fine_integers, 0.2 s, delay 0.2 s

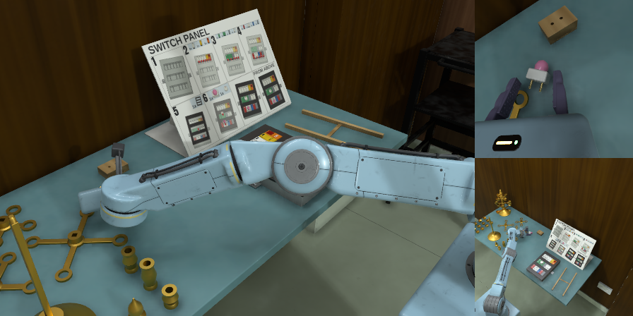R 790 368 847, 79 -33 -51, -38 -92 0, 56. Camera 52 750 1475, 57 -60 -57, -73 -69 0
78951,36796,84747,25254,-5024,14377,5646

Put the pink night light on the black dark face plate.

79858,36470,83939,25233,-5031,14403,5146
